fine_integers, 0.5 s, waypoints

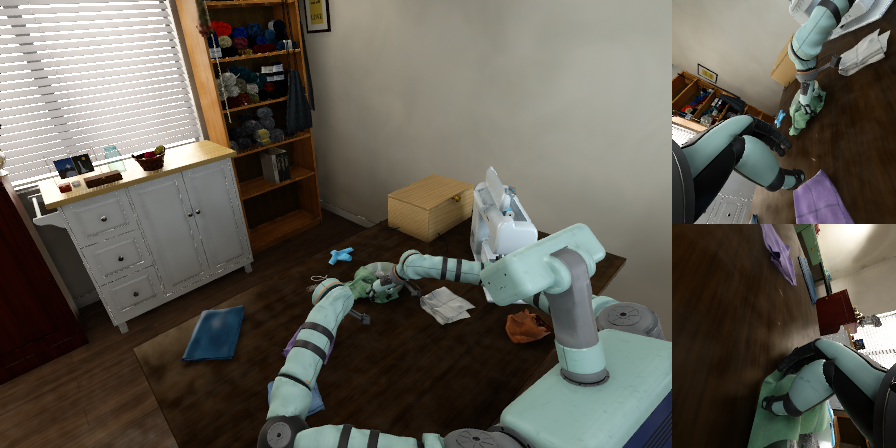R 772 -71 16, 33 -17 -93, 53 85 3, 36, tips 12 15 105, 18 64 105, 3 64 105. L 639 159 173, 26 -3 -97, -69 69 -20, 30, tips 13 -18 105, 18 -61 105, 3 -60 105. Base. Camera -24 540 845, 76 -44 -47, -54 -84 -8
77224,-7075,1632,7643,26575,-1064,3639,1236,1478,10474,1786,6368,10530,303,6387,10518,63937,15901,17270,-11302,26744,-1841,2991,1282,-1801,10456,1807,-6084,10549,341,-6019,10514,0,0,0

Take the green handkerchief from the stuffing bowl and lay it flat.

77393,-7183,1232,7731,26570,-1057,3651,1252,1452,10473,1783,6374,10528,306,6394,10515,63916,15892,17272,-11326,26787,-1802,2915,1280,-1885,10455,1807,-6035,10546,333,-6117,10515,21,14,1
